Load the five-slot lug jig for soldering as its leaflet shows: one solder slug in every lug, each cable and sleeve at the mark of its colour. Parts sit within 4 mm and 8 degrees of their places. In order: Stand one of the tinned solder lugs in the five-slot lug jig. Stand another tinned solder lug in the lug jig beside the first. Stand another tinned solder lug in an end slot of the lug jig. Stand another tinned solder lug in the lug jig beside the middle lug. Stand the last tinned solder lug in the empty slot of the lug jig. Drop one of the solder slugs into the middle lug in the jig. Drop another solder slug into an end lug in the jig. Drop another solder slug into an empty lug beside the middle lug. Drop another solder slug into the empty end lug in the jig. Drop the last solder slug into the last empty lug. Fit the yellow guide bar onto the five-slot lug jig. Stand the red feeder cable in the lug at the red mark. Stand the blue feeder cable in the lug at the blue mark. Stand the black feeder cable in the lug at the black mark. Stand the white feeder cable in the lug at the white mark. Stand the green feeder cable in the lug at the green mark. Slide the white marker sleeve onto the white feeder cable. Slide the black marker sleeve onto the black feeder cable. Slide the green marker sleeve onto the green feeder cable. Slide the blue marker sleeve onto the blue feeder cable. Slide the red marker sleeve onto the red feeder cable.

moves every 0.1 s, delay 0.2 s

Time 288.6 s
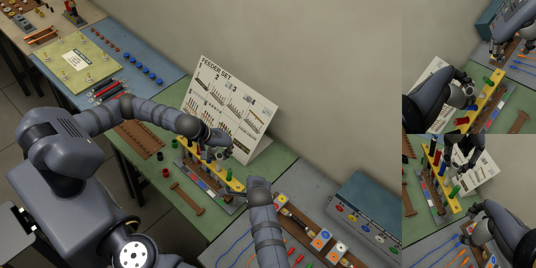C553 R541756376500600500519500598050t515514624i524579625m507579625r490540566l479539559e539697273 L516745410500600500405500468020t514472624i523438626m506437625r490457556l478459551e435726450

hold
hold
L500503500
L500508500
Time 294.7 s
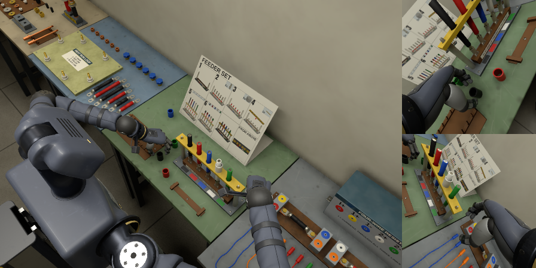C553 R541756377500600500519500598050t515514624i524579625m507579625r490540566l479539559e539697273 L457795447500600500403500476041t515481625i524425626m506425625r490460566l479460559e355732458

L500506500
L500503500
hold
hold
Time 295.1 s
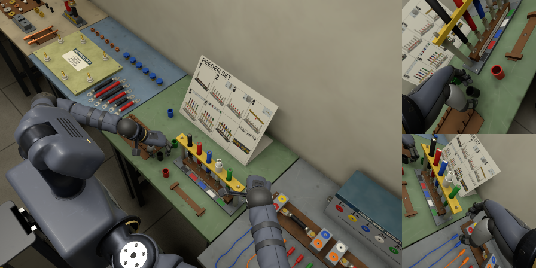C553 R541756377500600500519500598050t515514624i524579625m507579625r490540566l479539559e539697273 L457798447500600500403500476041t515481625i524425626m506425625r490460566l479460559e356733458

Lt500494500i500507500m500504500
Lm500505500
Lt500494500i500508500m500505500
Lt500494500i500508499m500505500
Lt500495500i500508499m500505500
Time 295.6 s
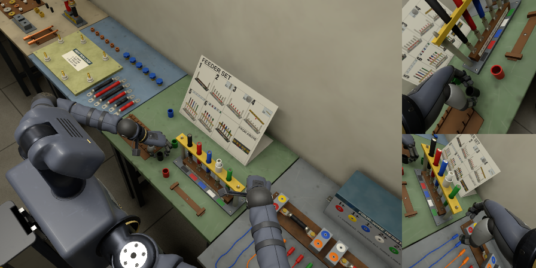C553 R541756377500600500519500598050t515514624i524579625m507579625r490540566l479539559e539697273 L456798447500600500403500476028t515475625i524433626m506430625r490460566l479460559e356733458

Lt500495500i500507500m500505500
Lt500500499i500501500m500505500
Lm500505500
Lt500496499i499504499m500501500
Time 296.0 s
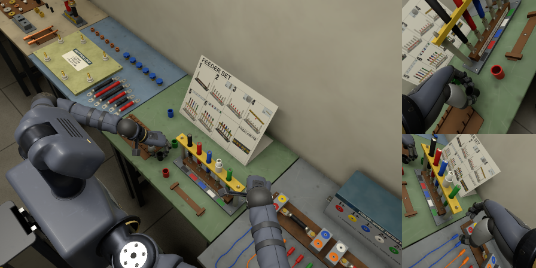C553 R541756376500600500519500598050t515514624i524579625m507579625r490540566l479539559e539697273 L456798447500600500403500476022t515473625i524437626m506435626r490460566l479460559e356733458

Lt501489498i499507499m500502499r500500499l500500499
Lt501485497i499508498m500503498r500500497l500500497
Lm500504498
R500498500 L500499500r500500497
